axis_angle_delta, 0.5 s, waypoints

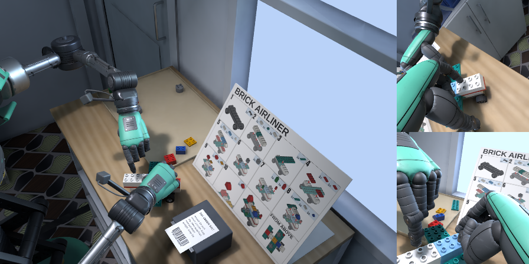R 555 32 935, -1 68 -73, 73 50 46, 0, tips 21 44 80, 17 48 124, 6 44 75, -10 40 66, -22 39 60. L 473 84 943, 0 0 -100, -21 98 0, 47, tips 15 -5 126, 15 -89 125, 7 -44 74, -10 -41 66, -21 -39 59. Base. Camera 622 -628 1717, 4 72 -69, 100 -6 0

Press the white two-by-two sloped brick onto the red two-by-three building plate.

right position: -2.0 0.4 0.4; rotation: -0.28 -0.15 -0.95 28.0; thumb: 0.0 0.1 0.0; index: 0.0 0.0 0.1; middle: 0.0 0.0 0.0; ring: 0.0 0.0 0.0; little: 0.0 0.0 0.0
left position: -2.4 8.9 -0.1; rotation: 0.01 0.01 1.00 35.0; gripper: 2.8; thumb: 0.0 -1.3 -0.2; index: 0.0 1.4 0.0; middle: 0.0 0.0 0.0; ring: 0.0 0.0 -0.1; little: -0.1 0.0 0.0
base: 0.0 0.0 0.0
